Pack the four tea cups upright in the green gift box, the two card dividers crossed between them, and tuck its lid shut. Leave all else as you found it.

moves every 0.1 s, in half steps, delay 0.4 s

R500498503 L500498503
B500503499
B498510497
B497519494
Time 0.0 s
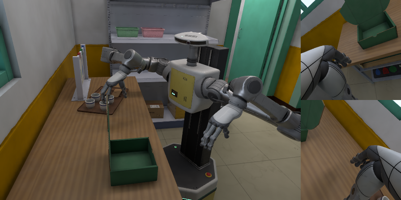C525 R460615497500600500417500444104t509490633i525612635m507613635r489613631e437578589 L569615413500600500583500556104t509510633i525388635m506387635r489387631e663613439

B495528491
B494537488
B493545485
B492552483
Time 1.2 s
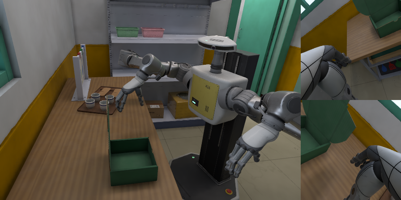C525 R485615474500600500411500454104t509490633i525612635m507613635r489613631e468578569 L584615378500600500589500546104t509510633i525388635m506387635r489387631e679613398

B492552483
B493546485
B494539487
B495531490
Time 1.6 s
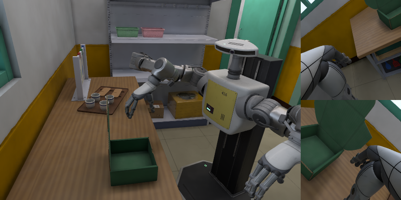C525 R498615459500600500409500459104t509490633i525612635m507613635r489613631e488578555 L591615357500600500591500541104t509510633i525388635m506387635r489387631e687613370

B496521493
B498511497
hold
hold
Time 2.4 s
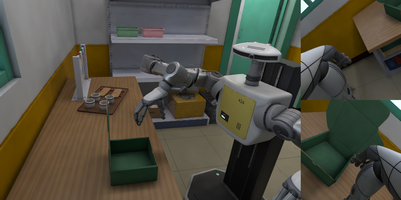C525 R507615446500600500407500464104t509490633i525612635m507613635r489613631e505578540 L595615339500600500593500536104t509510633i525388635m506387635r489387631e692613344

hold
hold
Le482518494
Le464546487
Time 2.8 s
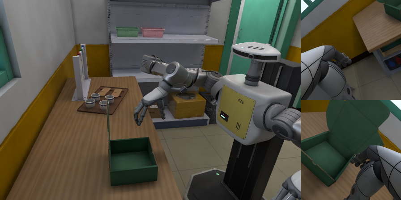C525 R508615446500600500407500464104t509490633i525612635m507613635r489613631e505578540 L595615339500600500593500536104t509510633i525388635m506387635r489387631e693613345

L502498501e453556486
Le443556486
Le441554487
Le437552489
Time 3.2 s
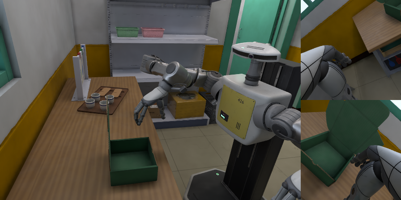C525 R508615446500600500407500464104t509490633i525612635m507613635r489613631e505578540 L595615339500600500593500536104t509510633i525388635m506387635r489387631e691615344

Le431552491
Le434544494
Le457526497
hold
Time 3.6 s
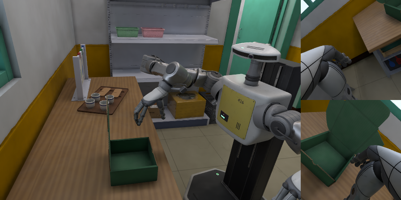C525 R508615446500600500407500464104t509490633i525612635m507613635r489613631e505578540 L595615339500600500593500536104t509510633i525388635m506387635r489387631e680627341

hold
hold
Ri499500500m500493500r500499500 L500498503
Ri496500500m499472494r499479500
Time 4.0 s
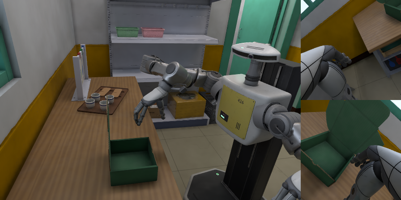C525 R507615446500600500407500464104t509490633i525612635m507613635r489613631e505578540 L595615339500600500593500536104t509510633i525388635m506387635r489387631e667637340

Ri493500500m499446474r499445485
Ri493500499m500444451r500436458
Rm501465456r501454443
Rm501488475r502483456
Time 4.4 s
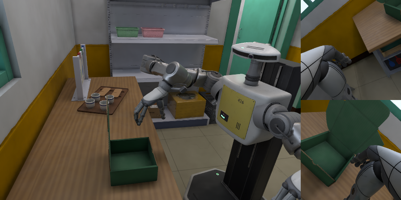C525 R508615446500600500407500464104t509490633i524612635m506609635r489612631e505578540 L595615339500600500593500536104t509510633i525388635m506387635r489387631e667637340

Rm501497492
Rm500499494r501500494
R499498504t500504501i499501500 L499496504
R490500515502498501500t501507501i499498500r500500498 L487494507499502502500e508482496
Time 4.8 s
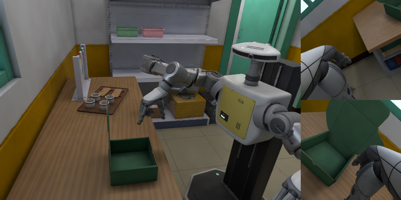C525 R508615446500600500407500464072t509490633i517608636m506549588r488544584e505578540 L595615339500600500593500536104t509510633i525388635m506387635r489387631e667637340

R478502531502496501500t502510501i500494500 L469490514e519460492
R460506555502494501500t502510500i500491500 L443486524e527420485
R444508575503492502500t501509500i500490500 L417482534e523386480
R435512586503492502500t500501500i500499500 L404484539499502502500e498380480
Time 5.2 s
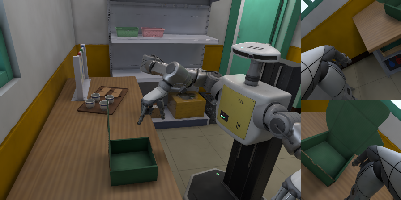C525 R507615446500600500407500464070t509492634i516608636m507547581r490544572e505578540 L595615339500600500593500536104t509510633i525388635m506387635r489387631e667636340

R432512587503492502500t500512500i500488500m500500498r500500498 L399484538499504504500e472388483
R432512587503494502500t500501500i500499500m500499500r500500501 L399488535499506507500e454410487
R433512585503494502500t500502499i500498499m500500501r500500501 L398490532499510507500e437436486
R432512587503494502500t499501500i500498500m500500501r500500501 L400490531498512509500e417468486
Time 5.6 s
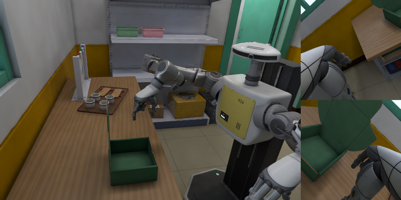C525 R497617459498600503409500459052t511504634i516597636m507547580r489544571e506581553 L580612344501600500594500535104t509510633i525388635m506387635r489387631e672619337

R432512589503494502500t501513499i501486499m500500498r500500498 L397492531500514510500e398512484
R434514588503492502500t500501500i500499500m500500499r499500500 L396496533499518512500
R433510585503492502500i500505500m500500501r500500501 L394496531499522512500
R432510587503494502500m500500501r500500501 L395496530500524513500
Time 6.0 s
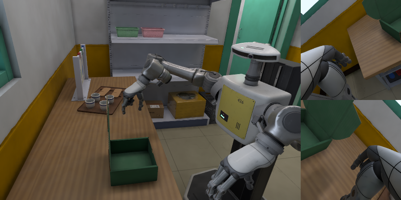C525 R482620478497600505411500454047t511507634i516594636m507547580r489544571e511584573 L558610351499600499596501529104t509510633i525388635m506387635r489387631e662598334

R434510588503494502500 L397498531499526514500
R435510586503494502500e527498537 L401498529498530516500
R433510585505494504500e522494527 L406498526498530516500
R433508585505492504500 L430498518499526514500
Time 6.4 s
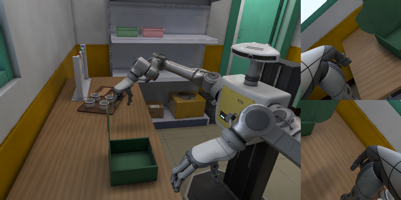C525 R467623496495600508414500449044t512510634i516592636m507547580r489544571e519586588 L535610357492600499598508516104t509510633i525388635m506387635r489387631e639603331

R433510585505492504500 L457498512499520512500
R437510583503492505500 L482498506499510507500
R442510577503492505500 L496498502
R457516558505492504500
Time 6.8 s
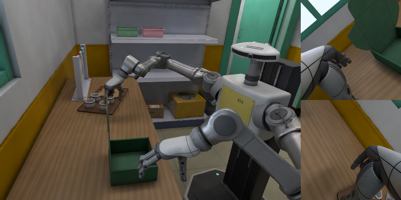C525 R451625516493599510417500445046t512508634i516594636m507547580r489544571e525585597 L513610363483599501598517495104t509510633i525388635m506387635r489387631e620610334

R475518531
R490510513502498501500
hold
hold
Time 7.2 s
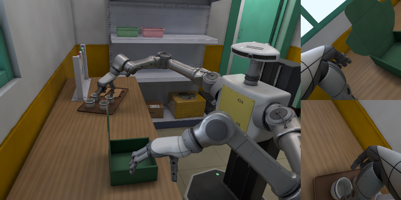C525 R438628533490599513420500440046t512508634i516594636m507547580r489544571e528586601 L509610364480598502597521488104t509510633i525388635m506387635r489387631e615612335

hold
hold
hold
hold
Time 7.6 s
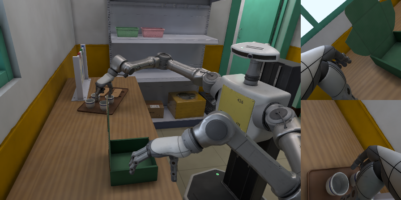C525 R435631536490599513421500438046t512508634i516594636m507547580r489544571e528588601 L509610364479598502597521488104t509510633i525388635m506387635r489387631e615612335

R504496498 L504496501
hold
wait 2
R502510501
R502524501
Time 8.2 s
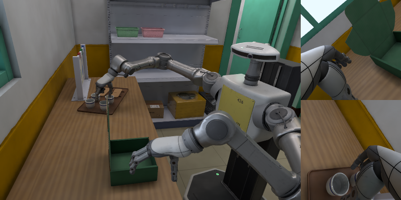C525 R435630536490599513421500438046t512508634i516594636m507547580r489544571e528587601 L509609364479598502597521488104t509510633i525388635m506387635r489387631e616612335

R503536500
R503544500
R503540500
R503528500
R503514500
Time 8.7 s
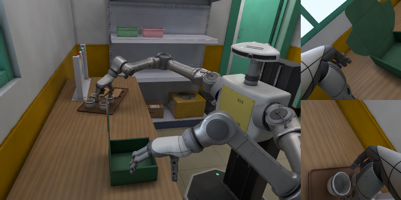C525 R435633536490599513421500438046t512508634i516594636m507547580r489544571e528588601 L510609364479598502597521488104t509510633i525388635m506387635r489387631e616612335

hold
hold
hold
Rt501504500i500498500
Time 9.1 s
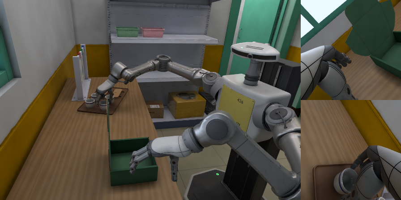C525 R435641536490599513421500438046t512508634i516594636m507547580r489544571e528592602 L509609364479598502597521488104t509510633i525388635m506387635r489387631e616612335

R503500500t501507500i500494500
Rt502510500i500491500
Rt502510500i500489500
Rt501504500i500493500
R502492501i500497500r500500499
R502480501t500506499i501493499m500500497r500500497
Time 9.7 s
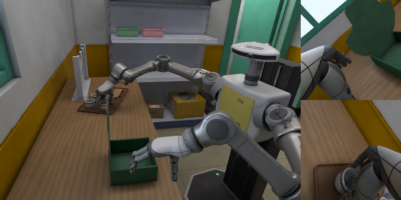C525 R436642536490599513421500438040t512513634i516591636m507547580r489544571e528592602 L509609364479598502597521488104t509510633i525388635m506387635r489387631e616612335

R502464497t500510499i501491499
R507442485502498501500t500509499m500500496r500500497
R510428467t501512498i501488498m500500497r500500497e486472479
R520428442500496500500t501512498m500500497r500500497
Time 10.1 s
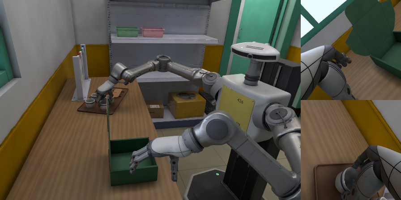C525 R436642536490599513421500438034t513516634i516585636m507547580r489544571e528592602 L509609364479598502597521488104t509510633i525388635m506387635r489387631e616612335

R531436422500494500500t501512498m500500497r500500497
R539450414t501512499m500500497r500501497
R545458411500496500500t501512499m500500497r500501497
R550468407500494500500t501512499m500500497r500501497
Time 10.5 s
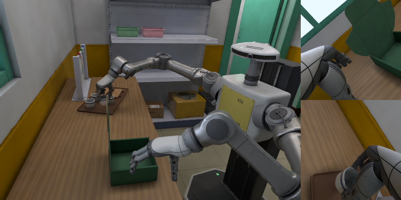C525 R437629531489598514422500437032t513517634i517584635m507547575r489544567e527588600 L509609364479598502597521488104t509510633i525388635m506387635r489387631e616612335

R554474408501494498500t501512499m500500497r500501497
R556482409501496498500t501512499m500501497
R558486410500496500500t501512499r500501499e471492449
R560490410500496500500t501513499r500501499e472492448
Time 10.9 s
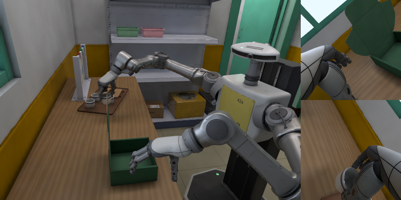C525 R445619512488598514425500434032t513517634i517584635m507547572r489545563e522585593 L509609364479598502597521488104t509510633i525388635m506387635r489387631e616612335

R560492410500496500500t501513498m500501499e470498441
R559498409500496500500t501513498e469502435
R558502410500496500500t501512498e472500432
R559502409500496500500t501512499
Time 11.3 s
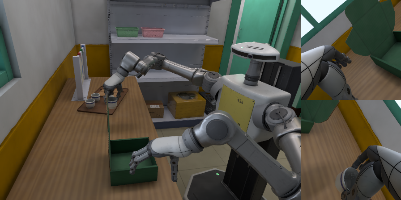C525 R457616491488598514427501432033t513517634i517584635m507548568r489546561e516583584 L509609364479598502597521488104t509510633i525388635m506387635r489387631e616612335

R559502409498496499500t501512499
R554504408498496499500t501512499
R550508407t501512498 L502498501
R547508405500498500500t501512498
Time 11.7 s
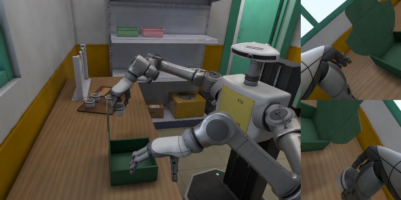C525 R470616471488598514429501430033t513517634i517584635m507549568r489546560e510583570 L509610364479598502597521488104t509510633i525388635m506387635r489387631e616612335

R541508402499496502500t501512498e490500403
R535506400t501512499e495498402
R525506400497498500500t501512499e501504399
R512506397t501512499e506508398
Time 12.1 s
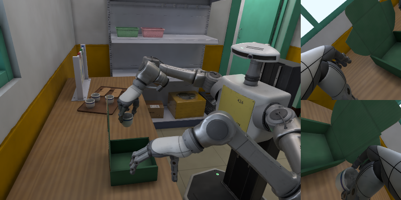C525 R481618450488598514430502428033t513517634i517584635m507549568r489546560e505583552 L510609364479598502597521488104t509510633i525388635m506387635r489387631e616612335

R499506398497498500500t501512498e512508397
R485502402t501512498e517506404
R474502411496498502500t501512498
R474506439496498502500t501512499
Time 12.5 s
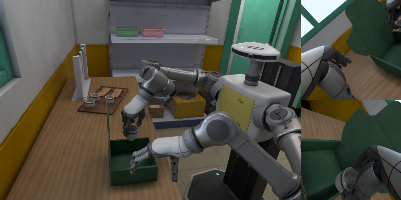C525 R487620427488598513431501427033t513517634i517584635m507549568r489546560e504583531 L510610364479598502597521488104t509510633i525388635m506387635r489387631e616612335

R479510468t501512499
R486506489t501512499
Rt501512498
hold
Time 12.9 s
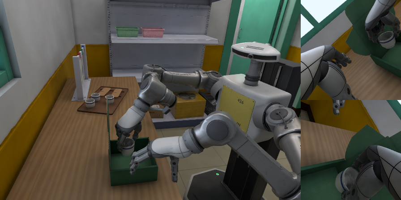C525 R484621406488598513432501426033t513517634i517584635m507549568r489546560e508584509 L510610364479598502597521488104t509510633i525388635m506387635r489387631e616612335

hold
hold
hold
R501496506
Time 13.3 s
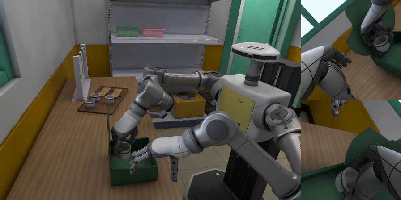C525 R482622403487598512433500426033t513517634i517584635m507549568r489546560e509585505 L510609364479598502597521488104t509510633i525388635m506387635r489387631e616612335

hold
R501498506
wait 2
R503512502
R502528504
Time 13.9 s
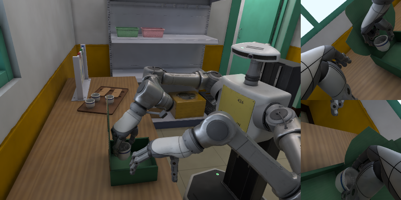C525 R481622404487599512433500426033t513517634i517584635m507549568r489546560e509585506 L510610364479598502597521488104t509510633i525388635m506387635r489387631e616612335

R502552504
R502566504
R502566504e496538505
R502554504
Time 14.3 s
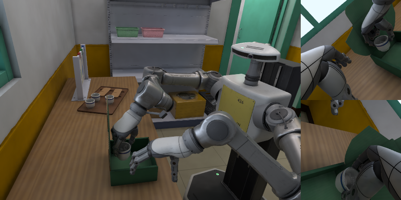C525 R482624404487599512433500426033t513517634i517584635m507549568r489546560e508586506 L510609364479598502597521488104t509510633i525388635m506387635r489387631e616612335

R502538504
R502522501
hold
hold
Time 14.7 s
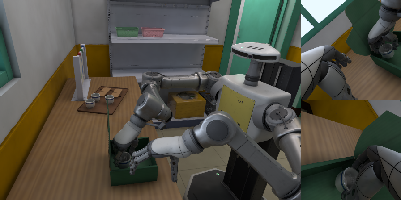C525 R482637404487599512433500426033t513517634i517584635m507549568r489546560e507593507 L509610364479598502597521488104t509510633i525388635m506387635r489387631e615612335

hold
R502500504t501509499i501491499
Rt500503500i500497500
Rt500499500i500501500
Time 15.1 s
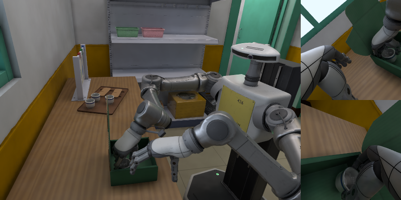C525 R482643404487599512433500426033t513517634i517584635m507549568r489546560e507597507 L510609364479598502597521488104t509510633i525388635m506387635r489387631e615612335

R500496503
R500482503t500499500
R502464504t500499500i500501500
R504444511t499497500i500503500
R504432524500498500500
R506442558t500497500m500499502r500499502e489466550
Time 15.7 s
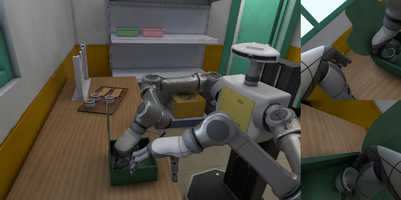C525 R482643404487599512433500426035t513516634i517586635m507549568r489546560e507597507 L510610364479598502597521488104t509510633i525388635m506387635r489387631e615612335

R508460590t500499500m500498507r500499506e483476580
R502474608498500499500m500498508r500499507e483488596
R496482612m500499508r500499506
R489488611m500500506r500499505
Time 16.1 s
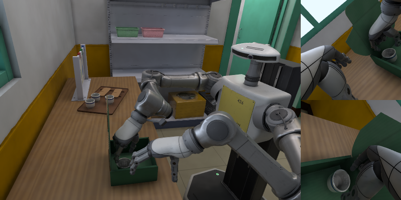C525 R482631408487599511433500425039t512513634i517589635m507549568r489546560e507591509 L510610364479598502597521488104t509510633i525388635m506387635r489387631e615612335

R485492610r500499504
R478494610501498498500r500499503
R472498610m500500501e512500601
R466498608e519494599
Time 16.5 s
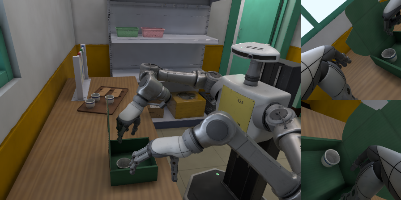C525 R482625430487599510434498425039t512513634i517589635m507546577r489545567e503588531 L509609364479598502597521488104t509510633i525388635m506387635r489387631e616612335

R463500606
R458502602
R452502600
R449502597500498500500
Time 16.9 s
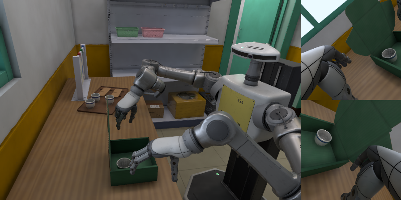C525 R477624454487599510434499425039t512513634i517589635m507547580r489543571e505588554 L510609364479598502597521488104t509510633i525388635m506387635r489387631e616612335

R446502595
R443502592
R440502593e525494543
R438502589e523494536
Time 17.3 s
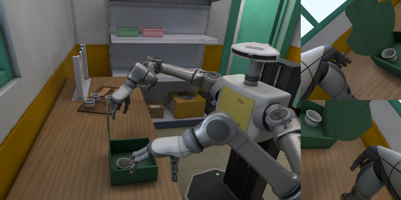C525 R467625476487599510434499424039t512513634i517589635m507547580r489543571e511588574 L510609364479598502597521488104t509510633i525388635m506387635r489387631e616612335

R435502586500498500500e517498526
R432502584
R429502584502500501500
R430502582502500501500
